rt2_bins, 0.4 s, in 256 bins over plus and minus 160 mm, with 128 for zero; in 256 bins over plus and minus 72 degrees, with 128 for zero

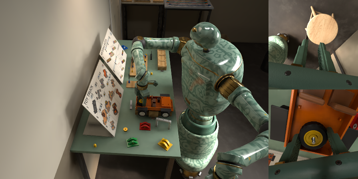R 488 -41 90, 0 1 -100, -10 100 1, 54. L 451 610 186, 0 2 -100, 100 -1 0, 22. Base. Camera 859 813 1017, -26 -70 -66, -94 35 0

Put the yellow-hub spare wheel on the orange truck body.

0 128 129 128 128 128 128 106 128 128 128 128 128 128 204 128 128 128
